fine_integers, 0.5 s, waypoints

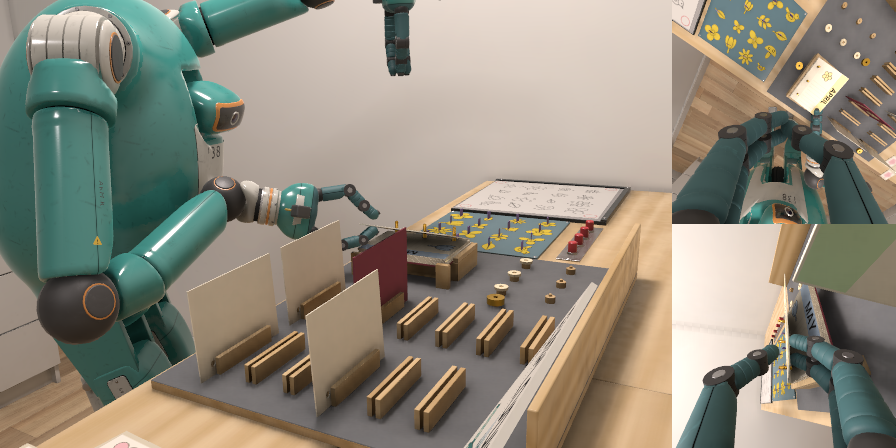R 398 -127 98, 97 4 -22, -20 -28 -94, 10, tips 0 -14 145, 12 14 146, -12 13 146. L 468 -18 336, 0 0 -100, -1 -100 0, 0, tips 0 5 145, 12 -3 146, -12 -3 146. Base. Camera 312 -1148 375, 3 96 -26, 100 -4 -5
39761,-12699,9776,-16152,11678,-12503,1026,0,-1382,14462,1151,1378,14614,-1151,1329,14606,46801,-1768,33606,-31388,233,-75,0,0,531,14496,1152,-329,14602,-1151,-329,14602,0,0,0

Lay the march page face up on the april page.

36763,-12010,10329,-16152,11680,-12499,1060,0,-1586,14461,1151,1405,14605,-1151,1450,14609,46813,-1774,33587,-31388,233,-75,0,0,428,14438,1152,-233,14586,-1151,-233,14586,-5,-3,0
